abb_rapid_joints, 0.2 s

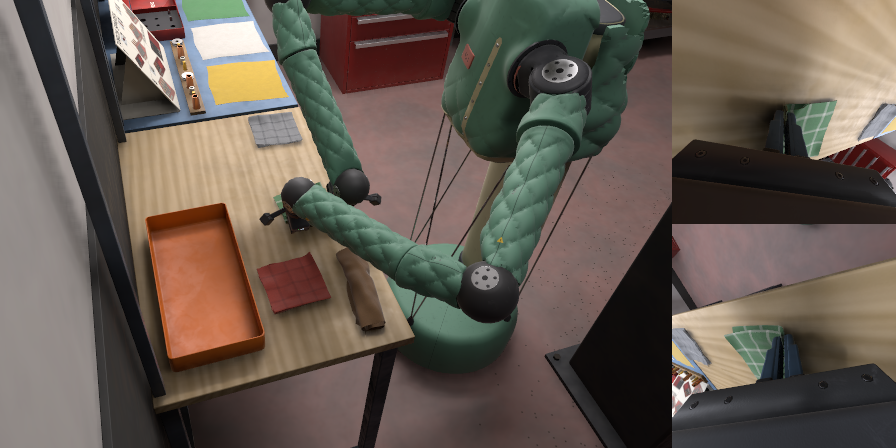R joints 102 -2 -126 106 -83 80 -78, 567 105 876, 3 -48 -88, 2 88 -48, 4. L joints 69 49 -87 112 88 -58 -121, 683 103 876, -3 -48 -88, 2 -88 48, 4. Torso joints 732. Base. Camera 966 1176 2011, -25 -65 -72, -95 31 5
T_ROB_R: MoveAbsJ [101.9,-2.2,-126.1,105.6,-83.1,80.3,-77.9], vmax, fine, tool0;
T_ROB_R: g_MoveTo 4.2;
T_ROB_L: MoveAbsJ [68.5,48.8,-87.5,111.6,87.7,-58.2,-121.5], vmax, fine, tool0;
T_ROB_L: g_MoveTo 4.2;
Set_torso [731.7];
Set_base [0.0,0.0,0.0];

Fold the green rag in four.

T_ROB_R: MoveAbsJ [101.4,-3.4,-126.2,104.3,-82.5,81.3,-78.2], vmax, fine, tool0;
T_ROB_R: g_MoveTo 0.0;
T_ROB_L: MoveAbsJ [67.8,49.6,-87.1,111.5,88.1,-57.2,-122.9], vmax, fine, tool0;
T_ROB_L: g_MoveTo 0.0;
